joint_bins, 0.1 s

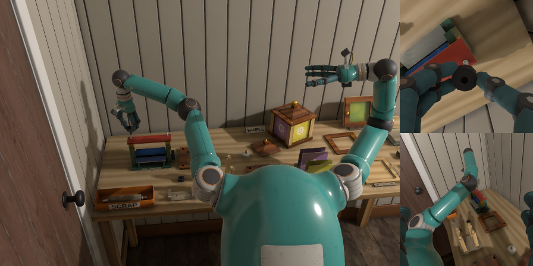R joints 118 66 12 113 118 -85 125, 311 -123 1294, 22 96 -19, 96 -25 -16, 126, tips 0 -75 146, 12 74 147, -12 74 147. L joints 140 37 89 65 -105 -107 161, 495 565 982, 0 0 -100, 55 83 0, 19, tips 0 18 144, 12 -17 146, -12 -19 146. Torso joints 299. Base. Camera -822 247 1878, 81 1 -58, -1 -100 -3

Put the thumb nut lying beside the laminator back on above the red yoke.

128 128 128 128 128 128 128 255 128 128 128 128 128 128 128 128 128 125 126 129 131 130 130 127 9 128 128 128 128 128 128 128 128 128 128 128 128 128
